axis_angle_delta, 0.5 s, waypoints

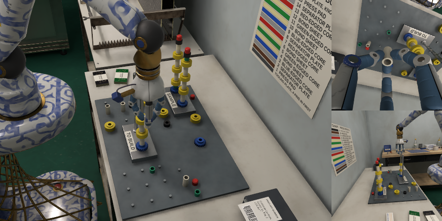R 439 -237 276, 0 -1 -100, 11 99 -1, 12, tips 0 -13 146, 14 8 146, -12 7 147. Base. Camera 313 -898 913, 19 72 -67, 97 -22 4

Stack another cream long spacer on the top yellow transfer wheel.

position: 0.2 8.2 7.4; rotation: 0.40 0.59 -0.70 0.7; gripper: 0.0; thumb: 0.0 1.0 -0.5; index: -1.2 -0.7 -0.6; middle: 1.3 -0.9 -0.8
